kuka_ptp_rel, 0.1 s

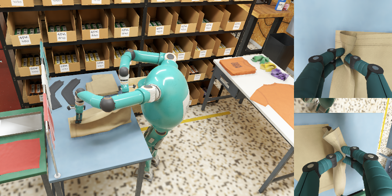R joints 109 4 -64 94 101 -80 -19, 201 228 1034, -21 23 -95, -63 71 31, 0, tips 0 -9 143, 12 4 145, -12 5 145. L joints 91 87 -93 97 -92 75 -18, 462 466 926, 3 23 -97, 66 -74 -15, 0, tips 0 11 144, 12 -4 146, -12 -4 146. Torso joints 475. Base. Camera -352 1499 2279, 22 -73 -65, -92 -37 10

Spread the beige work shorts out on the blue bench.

R: PTP_REL {A1 0.13, A2 0.00, A3 0.17, A4 -0.03, A5 0.11, A6 -0.12, A7 0.05}
L: PTP_REL {A1 0.11, A2 0.00, A3 0.06, A4 0.03, A5 0.05, A6 0.15, A7 0.02}
